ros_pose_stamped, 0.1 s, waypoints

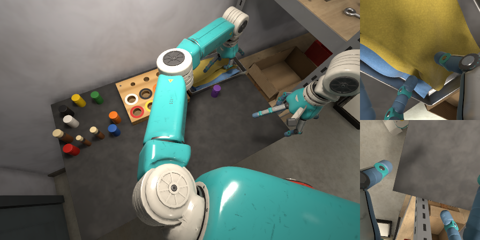R 370 1 171, 1 0 -100, 95 30 1, 92, tips 0 -53 123, 96 0 108, 0 52 123, -96 0 109. L 635 215 54, 9 -9 -99, 73 69 0, 33, tips 0 33 123, 96 0 108, 0 -14 123, -94 0 109. Base. Camera 53 261 642, 40 9 -91, 30 -95 4
right_pose: {position: {x: 0.3697, y: 0.0007, z: 0.1707}, orientation: {x: 0.590, y: 0.808, z: 0.002, w: 0.002}}
right_gripper: {position: 0.0920}
right_thumb: {thumb_x: 0.0000, thumb_y: -0.0530, thumb_z: 0.1229}
right_index: {index_x: 0.0964, index_y: 0.0000, index_z: 0.1084}
right_middle: {middle_x: 0.0000, middle_y: 0.0524, middle_z: 0.1234}
right_ring: {ring_x: -0.0957, ring_y: 0.0000, ring_z: 0.1091}
left_pose: {position: {x: 0.6352, y: 0.2150, z: 0.0545}, orientation: {x: 0.394, y: 0.917, z: -0.026, w: 0.059}}
left_gripper: {position: 0.0334}
left_thumb: {thumb_x: 0.0000, thumb_y: 0.0332, thumb_z: 0.1231}
left_index: {index_x: 0.0961, index_y: 0.0000, index_z: 0.1079}
left_middle: {middle_x: 0.0000, middle_y: -0.0136, middle_z: 0.1230}
left_ring: {ring_x: -0.0944, ring_y: 0.0000, ring_z: 0.1092}
base: {forward: 0.0000, left: 0.0000, turn_left: 0.000}

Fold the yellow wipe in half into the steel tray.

right_pose: {position: {x: 0.3696, y: 0.0006, z: 0.1708}, orientation: {x: 0.590, y: 0.808, z: 0.002, w: 0.002}}
right_gripper: {position: 0.0915}
right_thumb: {thumb_x: 0.0000, thumb_y: -0.0530, thumb_z: 0.1233}
right_index: {index_x: 0.0961, index_y: 0.0000, index_z: 0.1086}
right_middle: {middle_x: 0.0000, middle_y: 0.0527, middle_z: 0.1234}
right_ring: {ring_x: -0.0958, ring_y: 0.0000, ring_z: 0.1087}
left_pose: {position: {x: 0.6352, y: 0.2150, z: 0.0395}, orientation: {x: 0.392, y: 0.918, z: -0.026, w: 0.059}}
left_gripper: {position: 0.0338}
left_index: {index_x: 0.0977, index_y: 0.0000, index_z: 0.1062}
left_middle: {middle_x: 0.0000, middle_y: -0.0134, middle_z: 0.1231}
left_ring: {ring_x: -0.0968, ring_y: 0.0000, ring_z: 0.1073}
base: {forward: -0.0002, left: 0.0000, turn_left: 0.001}
